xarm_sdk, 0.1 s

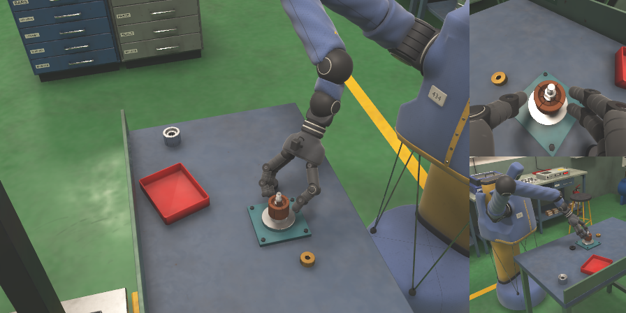R 777 -31 949, 64 18 -75, 27 -96 0, 66, tips 0 -45 176, 15 43 178, -15 43 178. Base. Camera 1358 667 1886, -40 -64 -66, -82 57 -5
arm.set_servo_cartesian([776.7, -31.5, 948.9, 179.8, -41.7, 15.9])
arm.set_gripper_position(366)
arm.move_thumb(0.0, -44.9, 176.2)
arm.move_index(15.2, 43.2, 177.9)
arm.move_middle(-15.2, 43.2, 178.0)
base.move(0.0, 0.0, 0.0)

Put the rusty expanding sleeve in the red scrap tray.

arm.set_servo_cartesian([784.6, -30.4, 935.5, 179.8, -41.8, 15.9])
arm.set_gripper_position(368)
arm.move_thumb(0.0, -45.1, 176.2)
arm.move_index(15.2, 43.2, 178.0)
arm.move_middle(-15.2, 44.1, 178.0)
